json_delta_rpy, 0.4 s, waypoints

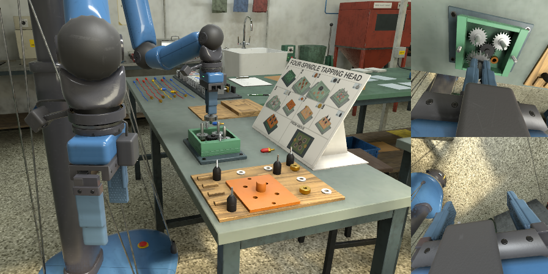R 258 -698 156, 0 0 -100, 0 -100 0, 94. L 384 -39 133, 0 1 -100, 35 -94 0, 9. Base. Camera 412 -1112 415, -4 94 -33, 100 4 0

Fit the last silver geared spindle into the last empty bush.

{"right": {"position": {"x": -0.2, "y": 0.0, "z": 0.0}}, "left": {"position": {"x": -8.5, "y": -52.5, "z": -31.1}, "rotation": {"roll": -0.3, "pitch": 0.0, "yaw": 0.0}, "grip": 0.00}, "base": {"forward": 0.1, "left": -0.1, "turn_left": 0.0}}
